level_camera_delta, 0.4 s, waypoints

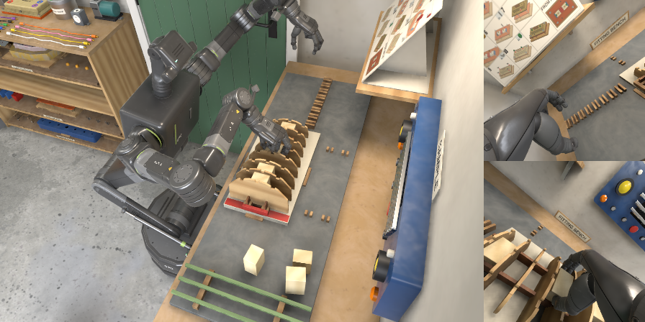R 39 942 847, 4 100 -2, 93 -4 -36, 47, tips 15 13 124, 23 76 125, 6 75 126, -10 42 56, -22 41 51. L 175 829 1244, 0 100 4, -93 -2 37, 62, tips 15 -8 124, 24 -85 126, 7 -85 126, -10 -40 66, -21 -39 59. Base. Camera 1071, -6 76 65, 100 8 0

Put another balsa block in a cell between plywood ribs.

R502515499501500503485t500513498i499494499m500494499r500500500l500500500 L500500500500500500501t500500500i500500500m500500500r500500499l500500500 B500500500
